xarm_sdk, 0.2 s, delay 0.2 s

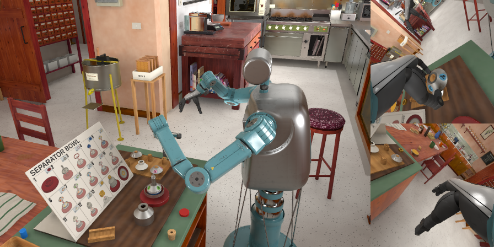R 486 -220 1011, 0 0 -100, 100 0 0, 96, tips 15 -12 123, 21 106 124, 4 106 125. L 486 181 969, 0 0 -100, -21 98 0, 34, tips 16 -13 111, 15 -80 111, 7 -44 63. Base. Camera 54 1303 1697, 26 -86 -44, -96 -29 -1
right.set_servo_cartesian([486.4, -219.6, 1010.8, 180.0, 0.0, 90.0])
right.set_gripper_position(850)
right.move_thumb(15.0, -12.0, 123.1)
right.move_index(21.2, 105.6, 124.3)
right.move_middle(4.0, 106.3, 125.3)
left.set_servo_cartesian([486.2, 180.8, 968.8, -179.8, -0.2, -168.1])
left.set_gripper_position(305)
left.move_thumb(15.9, -12.8, 110.9)
left.move_index(15.0, -80.4, 111.0)
left.move_middle(6.6, -43.9, 63.2)
base.move(0.0, 0.0, 0.0)

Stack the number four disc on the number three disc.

right.set_servo_cartesian([486.4, -219.5, 1010.8, 180.0, 0.0, 90.0])
left.set_servo_cartesian([504.1, 275.7, 968.1, -180.1, 0.0, -167.2])
left.set_gripper_position(174)
left.move_thumb(16.9, -34.8, 105.4)
left.move_index(19.1, -59.0, 104.5)
left.move_middle(6.6, -44.0, 63.1)
base.move(0.0, 0.2, 0.0)
